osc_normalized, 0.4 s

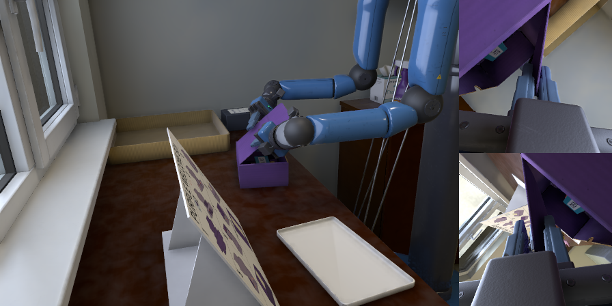R 494 -89 124, 41 81 -41, -64 -7 -77, 24. L 499 63 121, 39 -82 -41, 64 -7 76, 9. Base. Camera 596 1161 503, -1 -94 -34, -100 3 -5

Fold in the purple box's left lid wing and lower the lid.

[-0.136, -0.264, 0.130, 0.000, 0.000, 0.000, 0.50, 0.000, 0.000, 0.000, 0.000, 0.000, 0.000, 1.00, 0.000, 0.000, 0.000]
